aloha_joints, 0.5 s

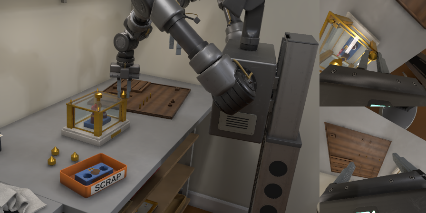R joints 156 41 -119 128 -75 48 143, 366 -286 1082, 0 0 -100, -46 89 0, 110. L joints 133 -5 -130 99 -40 37 -57, 490 14 941, 0 0 -100, -95 -33 0, 23. Torso joints 605. Base. Camera 40 1338 1423, 21 -91 -35, -96 -25 8
[2.329, -0.083, -2.268, 1.724, -0.706, 0.643, -0.988, 0.21, 2.717, 0.716, -2.081, 2.237, -1.305, 0.831, 2.504, 1.00, 0.605, 0.000, 0.000, 0.000]

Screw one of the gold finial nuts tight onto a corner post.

[2.325, -0.077, -2.258, 1.725, -0.721, 0.639, -1.085, 0.12, 2.718, 0.715, -2.080, 2.236, -1.306, 0.832, 2.504, 1.00, 0.605, 0.000, 0.000, 0.000]
